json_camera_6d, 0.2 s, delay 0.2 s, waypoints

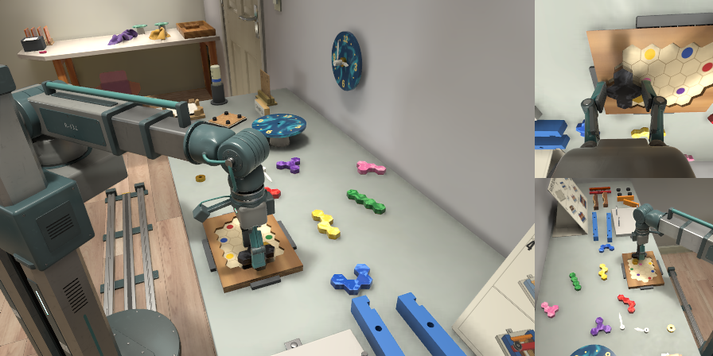R -29 150 798, 6 86 51, -32 -47 82, 56. Base. Camera 1497, -5 -86 -51
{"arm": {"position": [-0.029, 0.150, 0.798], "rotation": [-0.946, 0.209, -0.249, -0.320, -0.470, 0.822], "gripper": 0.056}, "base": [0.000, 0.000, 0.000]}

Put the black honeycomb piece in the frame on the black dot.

{"arm": {"position": [-0.029, 0.156, 0.801], "rotation": [-0.945, 0.206, -0.255, -0.324, -0.470, 0.821], "gripper": 0.046}, "base": [0.000, 0.000, 0.001]}
